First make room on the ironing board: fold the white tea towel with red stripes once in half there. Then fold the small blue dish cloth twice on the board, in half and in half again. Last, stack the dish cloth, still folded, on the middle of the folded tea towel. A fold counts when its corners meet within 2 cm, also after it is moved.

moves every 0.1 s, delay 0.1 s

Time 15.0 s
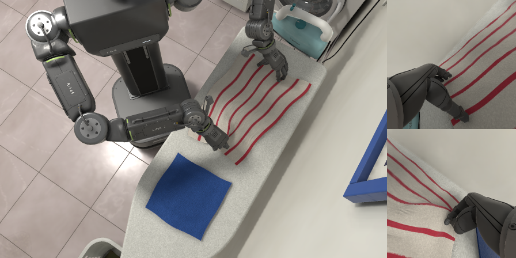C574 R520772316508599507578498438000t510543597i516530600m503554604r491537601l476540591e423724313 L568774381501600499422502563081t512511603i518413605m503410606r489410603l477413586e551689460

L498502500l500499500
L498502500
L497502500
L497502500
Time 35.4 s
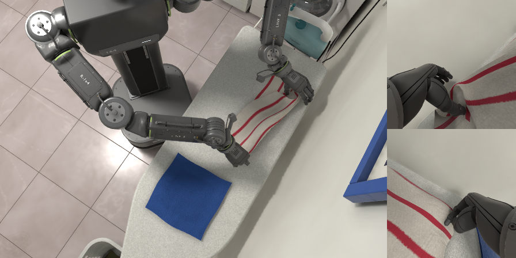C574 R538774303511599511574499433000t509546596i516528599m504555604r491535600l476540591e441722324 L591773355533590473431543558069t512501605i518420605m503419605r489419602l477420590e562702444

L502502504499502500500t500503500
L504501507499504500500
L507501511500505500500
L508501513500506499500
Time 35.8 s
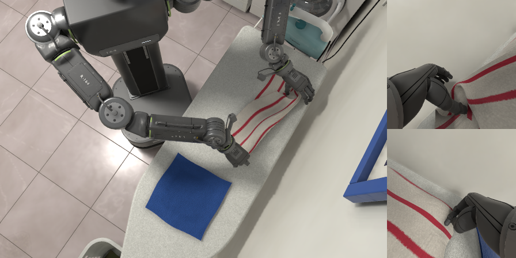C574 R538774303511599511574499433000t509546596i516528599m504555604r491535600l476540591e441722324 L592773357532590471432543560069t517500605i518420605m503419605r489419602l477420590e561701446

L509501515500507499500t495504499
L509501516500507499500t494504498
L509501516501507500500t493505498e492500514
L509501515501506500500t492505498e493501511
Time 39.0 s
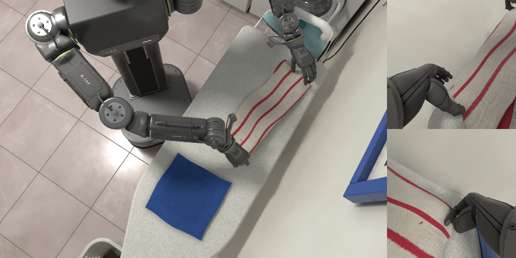C574 R538774303511599511574499433000t509546596i516528599m504555604r491535600l476540591e441721324 L596773377520591463457542580068t511500605i518420605m503419605r489419602l477420590e546705467

Lt501511497
hold
Lt502511498
hold
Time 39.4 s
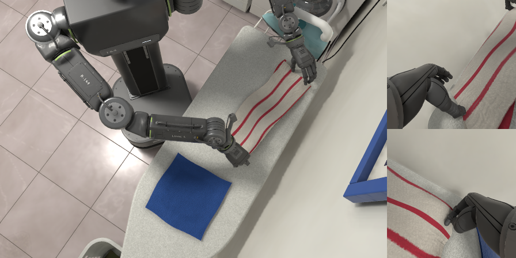C574 R538774303511599511574499433000t509546596i516528599m504555604r491535600l476540591e441721324 L596773377520591463457541580069t512501604i518420605m503419605r489419602l477420590e546705467

Rt507516490i498490493m500491496r499501500l500501501 Lt502510498
Rt505502500i501505502m500498499r498512503l497509503
Rt503476509i503528508m500510501r498527504l498522502 L498501502
Rt502465508i503537506m500516501r498532502l501529500 Lt502509498
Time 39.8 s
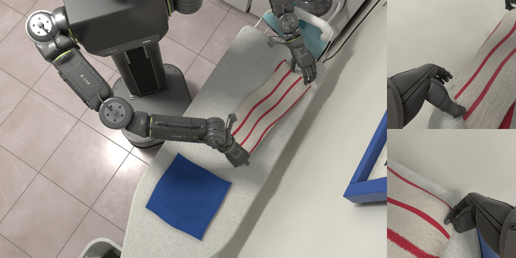C574 R538774303511599511574499433000t510543598i517536602m504557605r489547603l474550594e441721324 L596773377520591464457541580069t512501604i518420605m503419605r489419602l477420590e546705467

Rt503461506i501532504m500516500r500521500l503523498 Lt502509498
Rt502478502i498524499m500508500r501511499 Lt502508498
Rt501491500i498510499r501506499l501505498
Ri499504499 Lt503507498
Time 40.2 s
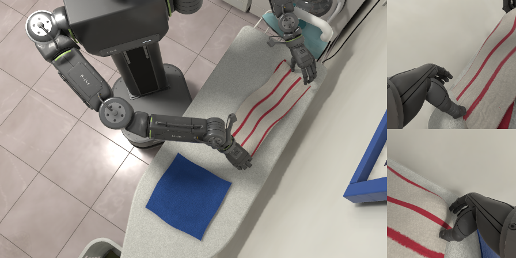C574 R538774303511599511574499433051t512507605i518570606m504572605r489569603l477572592e441721324 L596773377520591464457541580069t513501604i518420605m503419605r489419602l477420590e545705468

hold
Lt502508498
R499498501
L498500501t502507499
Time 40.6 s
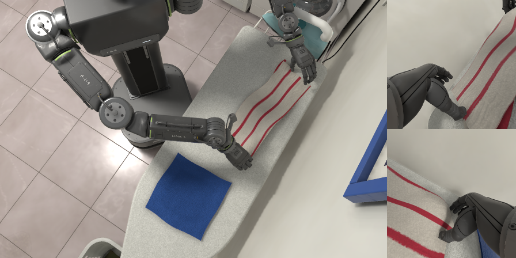C574 R538774303511599511574499433052t513507604i517572605m504572605r489572602l477574591e441721324 L596773377520591464457541580070t513502603i518420605m503419605r489419602l477420590e545706468

R498498501
R498497502 L498500502
R497497502 Lt501507499
R497496502 L498500502
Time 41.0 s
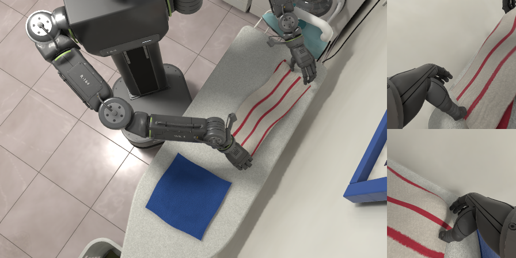C574 R538773303511599511574499433052t513507604i517572605m504572605r489572602l477574591e440721323 L596773378520591464457541580070t514502603i518420605m503419605r489419602l477420590e545706468

R496495502 L498500502
R495492503
R494490504 L499500503t500507498
R493488505
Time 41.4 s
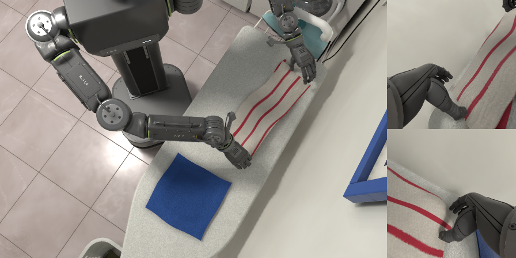C574 R537772304511599511574499433052t513507604i517572605m504572605r489572602l477574591e439721322 L596773378520591463457541580070t514502603i518420605m503419605r489419602l477420590e545706468

R492487506 L498500503
R492488506 Lt499504500
R493489505 L498500502
R495491504 L499500502
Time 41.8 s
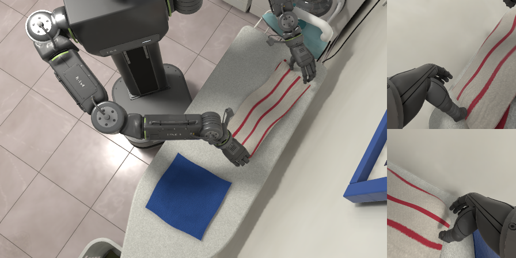C574 R534767306511599511574499433052t513507604i517572605m504572605r489572602l477574591e436719319 L595773378520591463457541580071t514503603i518420605m503419605r489419602l477420590e544706469

Lt498505499
R498497502
hold
L499500502t497505499
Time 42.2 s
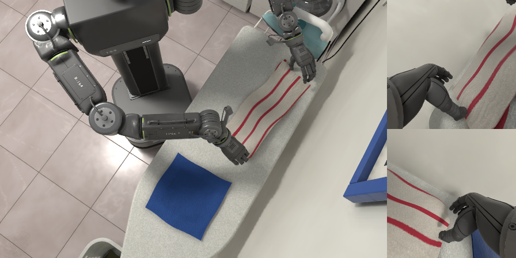C574 R534766306511599511574499433052t513507604i517572605m504572605r489572602l477574591e435718318 L596773378520591463457541580071t514503603i518420605m503419605r489419602l477420590e544706469

hold
hold
Lt497505499
hold
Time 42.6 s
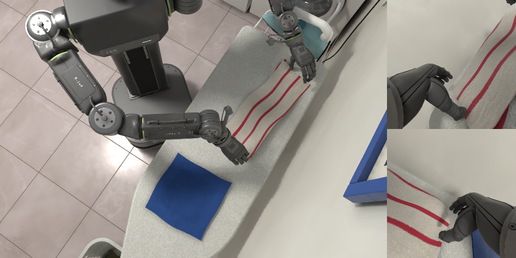C574 R534766306511599511574499433052t513507604i517572605m504572605r489572602l477574591e435718318 L596773379520591463457541580071t514503603i518420605m503419605r489419602l477420590e544706469

R499500501499500499500 Lt496505499
R498501502498500497500 L499499501
R498504503495500495500 L499498501
R497508505493500491500 L499496501
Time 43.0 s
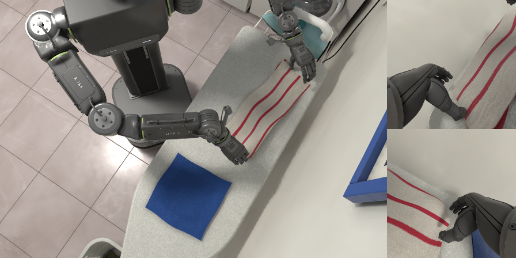C574 R534767307514599509574495433052t513507604i517572605m504572605r489572602l477574591e434719318 L596773379520591464457541580072t512504603i518420605m503419605r489419602l477420590e544706469

R496511507491499489500 L499494501499501499500
R495513508490499487500 L499492500
R495512508491499488500e487526501 L498491500t501498501
R496511506493500491500e491525504 L498490500500500500500t502495502
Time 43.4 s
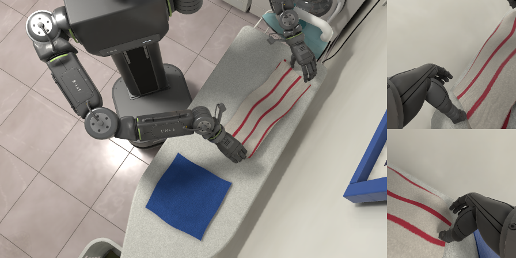C574 R533771309527596497573478435052t513507604i517572605m504572605r489572602l477574591e429726317 L596771379520591463458542580075t510507602i518420605m503419605r489419602l477420590e543705469

R498510504496500495500 L498490500
R499509503498500497500 L499490500
R499507502 L499490500
R498506501 L499490501
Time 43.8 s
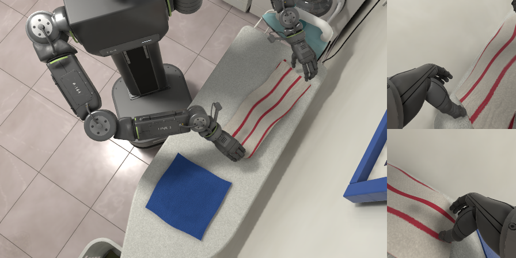C574 R533774310532595494571472436052t513507604i517572605m504572605r489572602l477574591e427731318 L596768379520591463458542580070t512502604i518420605m503419605r489419602l477420590e544702469

R498505500 L499492501
hold
R499503500 L499497500
hold
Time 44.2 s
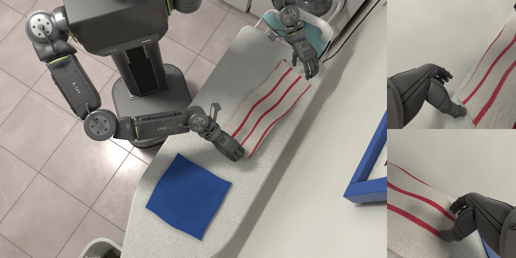C574 R533775310532595494571472436051t513508604i517572605m504572605r489572602l477574591e427731318 L595766379520591463458542580070t512502604i518420605m503419605r489419602l477420590e544700469

hold
hold
R501502499t499498500
R503501498
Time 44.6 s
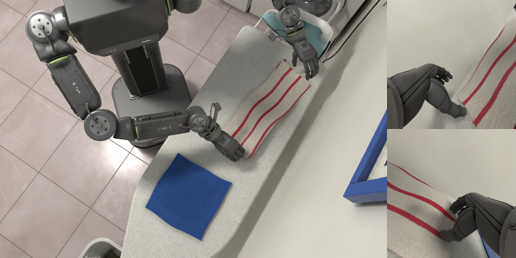C574 R533775310532595494571472436051t513508604i517572605m504572605r489572602l477574591e427731318 L595766379520591463458542580070t512502604i518420605m503419605r489419602l477420590e544700469

R505501497
R506501496t499499501
R507502495
R507502494t500504501
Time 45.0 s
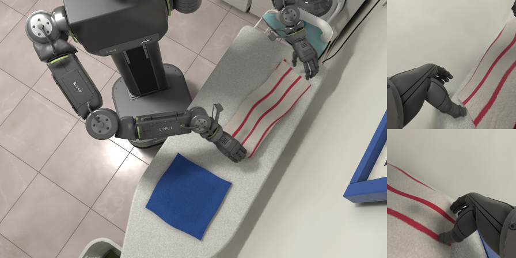C574 R535774308531595494572472436059t512501604i517572605m504572605r489572602l477574591e429730319 L595766379520591463458542580070t512502604i518420605m503419605r489419602l477420590e544700469

R507503494t501511500i500496500m500498499r500495500l500495500
R506503495t502528498i500488499m500494499r500494500l500494500
R504503496t503542491i500480497m500490498
Rt503539488i500479496m500487498r500494500l500495500
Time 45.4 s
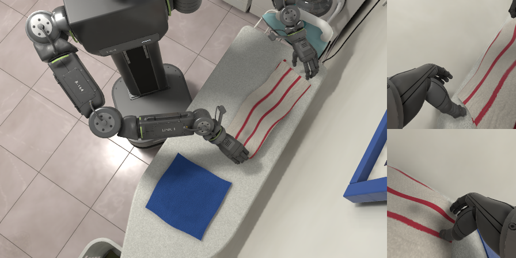C574 R537775307531595494572472436025t513525603i517560604m504566604r489567602l477568591e431730320 L596766379520591463457542580070t512502604i518420605m503419605r489419602l477420590e544700469

Rt502519493m500488498r500490500l500490500
Rt498472507i500517503m500506502r500502500l500503500
Rt498464508i500523503m500514502r500510500l501508500 L498499501
Rt498470505i500518502l501509500
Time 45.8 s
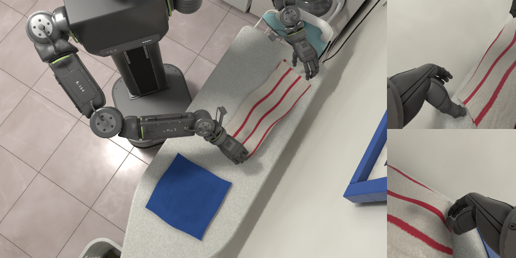C574 R538775306532595494571472436032t513521604i517565605m504565605r489566602l477568592e431731320 L595766379520591463458542580070t512502604i518420605m503419605r489419602l477420590e543700469

Rt499484501
Rt499488500l500502500
Rt500488500l500502500
Rt500488500
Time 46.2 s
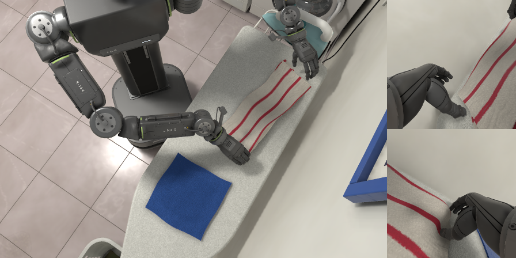C574 R538775306532595494571472436047t513512604i517571606m504571605r489572602l477573592e431730320 L596766379520591463458542580070t512502604i518420605m503419605r489419602l477420590e544700469

Rt499488500i500501500
Rt499488499
Ri501501500
Rt499489499
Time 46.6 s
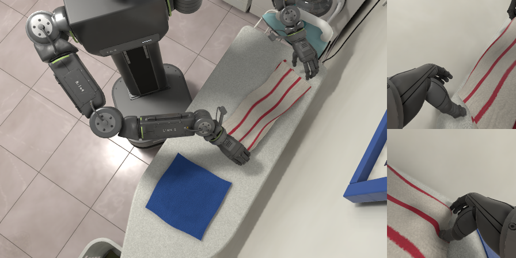C574 R538775306532595494571472436051t513508604i517572606m504571605r489572602l477574592e431730320 L595766379520591463458542580070t512502604i518420605m503419605r489419602l477420590e543700469

hold
R499501501500500501500 L497500500
R499499501i499500500 L493502499500499500500
R499497501501500502500t499490499 L489504498500497500500
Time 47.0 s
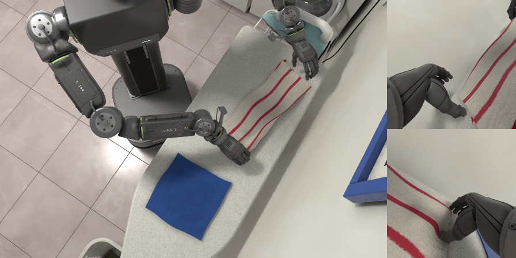C574 R538774306531595494572473436053t513506604i518572606m504571605r489572602l477574592e432730320 L595766379520591463457542580070t512502604i518420605m503419605r489419602l477420590e544700469

R499496501502500503500 L486505498501497500500
R499494501503500503500 L485506497501497500500
R500493500503500503500t500502501 L485506497501497501500e506490494
R501494500503500503500t500507501 L486507498501497501500e506493494
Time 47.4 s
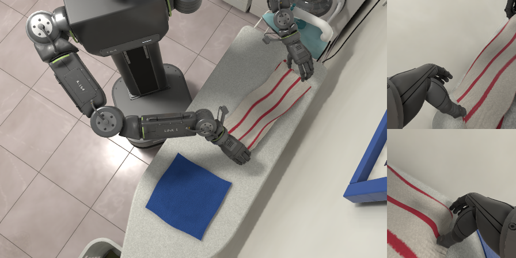C574 R538773307528596497573477435061t512498604i517572605m504571605r489572602l477574592e433728320 L590769378521591465454541579070t512502604i518420605m503419605r489419602l477420590e545697468

R502495501503500503500t500508501 L488508499500497500500e506495494
R504497502503500503500 L492508500500498500500e504502496
R505499502504500503500t500503500 L495508499
R505500502504499503500 L497507500
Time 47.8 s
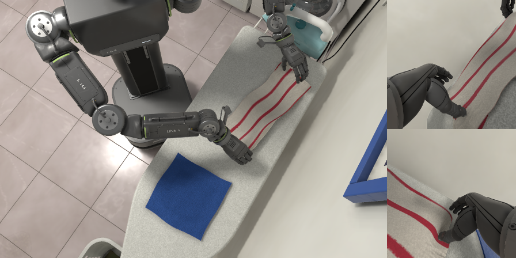C574 R539772307524597500573482434053t512506605i517572605m504571605r489572602l477574592e435726321 L588771377522591465452541578070t512502604i518420605m503419605r489419602l477420590e546696467

R505500501503499503500 L499506500
R503500501 L499504501
R501499501501500501500
Lt501500501
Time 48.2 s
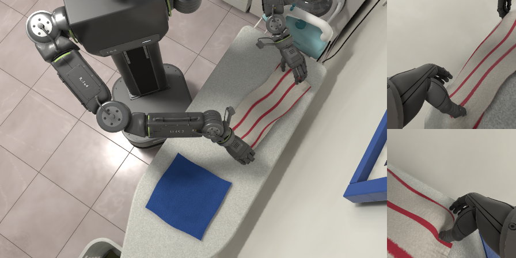C574 R541773307521598504574486434052t512507605i517572605m504571605r489572602l477574592e438725323 L587773377521591466452541578070t512502604i518420605m503419605r489419602l477420590e546697466

hold
hold
hold
hold
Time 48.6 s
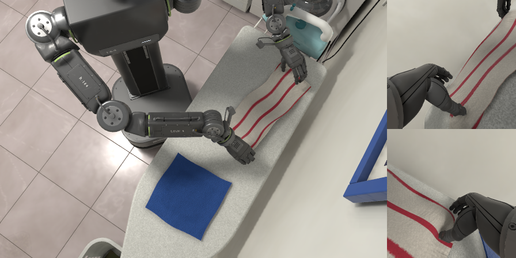C574 R541772307521598504574487434052t512507605i517572605m504571605r489572602l477574592e438725323 L587773378521592466452540578069t512501605i518420605m503419605r489419602l477420590e547697466

R500500500 Lt501502499
hold
Lt502502499
Lt502502500
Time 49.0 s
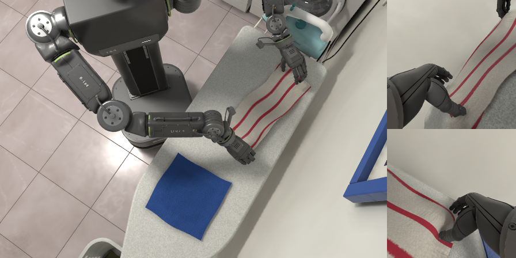C574 R541773307521598504574487434052t512507605i517572605m504571605r489572602l477574592e439725323 L587773378521592466452540578069t512501604i518420605m503419605r489419602l477420590e547697466

Lt502502500
hold
Lt502503500
R500500500500500499500
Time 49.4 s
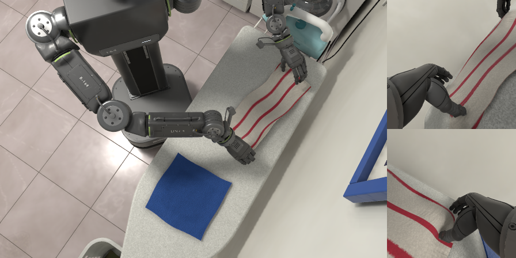C574 R541773307521598504574487434052t512507605i517572605m504571605r489572602l477574592e439725323 L587773378521592466452540578069t512501604i518420605m503419605r489419602l477420590e547697466

R501501498500500497500
R503502496500499494500 L500501500
R505502493501499492500e499502500 L501501501
R508501491501499492500e502502503 L502501502
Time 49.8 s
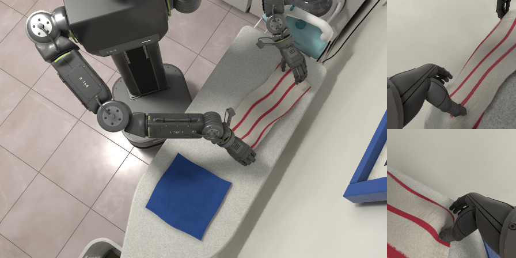C574 R542773306527596505574483435052t512507605i517572605m504571605r489572602l477574592e438726323 L588773378521592466452540578070t513502605i518420605m503419605r489419602l477420590e547697466

R510500490502499492500e505501505 L502501503
R510500490502499493500 L502501503
R510499490503499493500 L502501504
R510499490503499493500 L502501504t498503499
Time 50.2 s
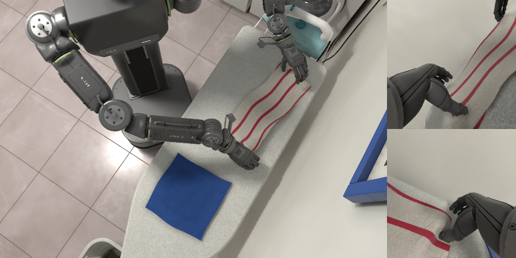C574 R546773302535594508573478435052t512507605i517572605m504571605r489572602l477574592e440727325 L588773378521592466452540578069t517501605i518420605m503419605r489419602l477420590e546698467

R510499491503499493500 L502501503t496504499
R508499492502499494500 L502501503t494504499
R504499495 Lt493504499
hold
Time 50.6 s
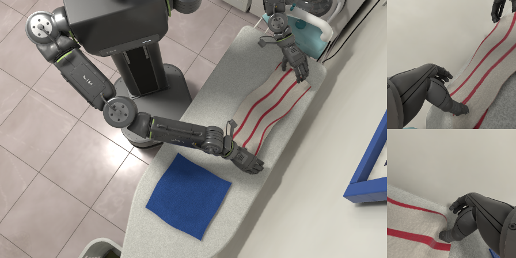C574 R549773299541591511572475436052t512507605i517572605m504571605r489572602l477574592e443727328 L589773379521592466451540578069t517501605i518420605m503419605r489419602l477420590e545698467

Lt492505499
Lt492505499
Lt491505499
hold
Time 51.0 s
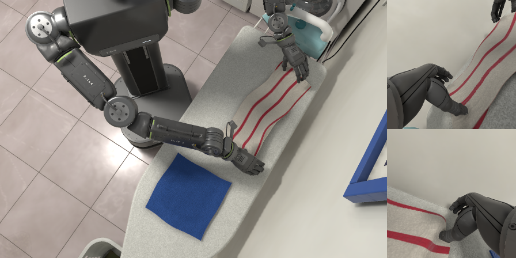C574 R549773298541590511572475436052t512507605i517572605m504571605r489572602l477574592e443727328 L589773379521592466451540578069t515501605i518420605m503419605r489419602l477420590e545698467

Lt492505498
Lt492505498
hold
R498494502
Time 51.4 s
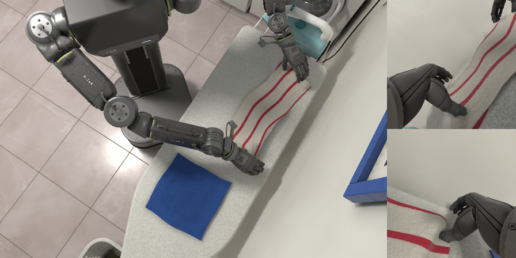C574 R549773299541590511572475436052t512507605i517572605m504571605r489572602l477574592e443727328 L589773379521592466451540578070t513502605i518420605m503419605r489419602l477420590e545698467

R496488503
R491485507499500502500 L500501502
R485487511497500503500 L499501503
R479492516496500505500 L498501504
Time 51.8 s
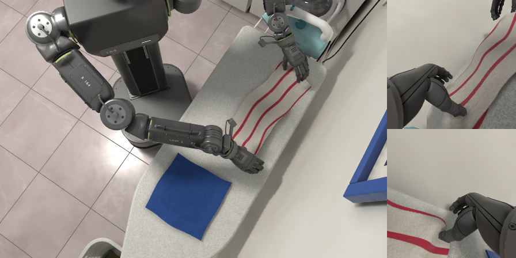C574 R547769300540591510573475436052t512507605i517572605m504571605r489572602l477574592e439726324 L589773379521592466451540578070t512502605i518420605m503419605r489419602l477420590e545698468

R476497518495499505500 L497501505
R478503516496499505500 L497501505
R483509512497499504500 Lt496506498
R490512508
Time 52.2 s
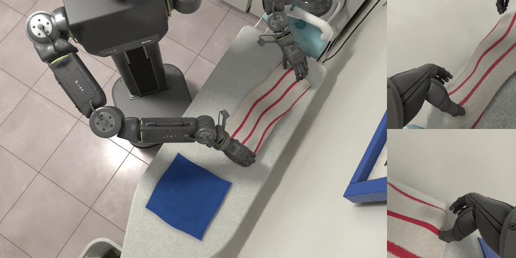C574 R540770305534594505574476437052t512507605i517572605m504571605r489572602l477574592e432728319 L588773380521591466451540578068t509500605i518420605m503419605r489419602l477420590e544699469

R495513505 Lt498507498
R497512502e501503502 Lt499507498
R498511501 Lt499507498
R499507501 Lt500507498
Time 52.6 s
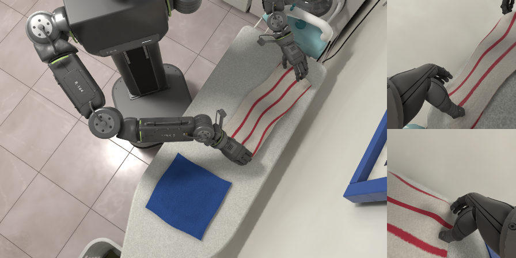C574 R539774306533594505575477438052t512507605i517572605m504571605r489572602l477574592e431730320 L589773380521591466452540578069t510501604i518420605m503419605r489419602l477420590e544699469

R499504501 Lt500507499
Lt501507499
Lt502507499
Lt502506499
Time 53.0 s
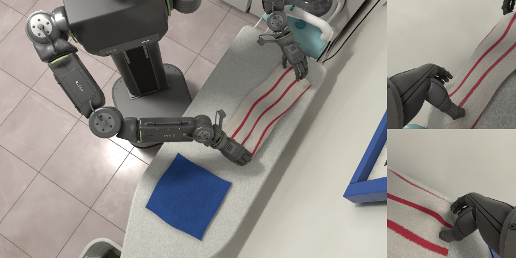C574 R539775307533594505575477438051t512507604i517572605m504571605r489572602l477574592e431730320 L589773380522591466452541578070t510502604i518420605m503419605r489419602l477420590e544699469

Rt500499500 Lt503505499
hold
Lt503504500
Lt504503500
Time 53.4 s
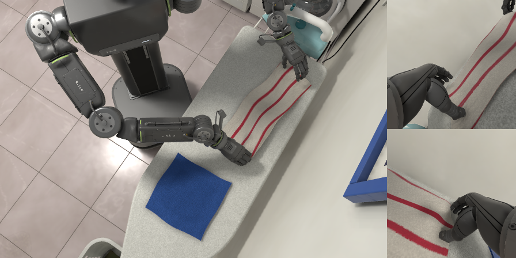C574 R539775307533594505575477438052t512507604i517572605m504571605r489572602l477574592e431730320 L589773381522591466452540578070t511502604i518420605m503419605r489419602l477420590e544699469

Rm500501500 Lt504502500
Lt505502499
Lt505502500
hold
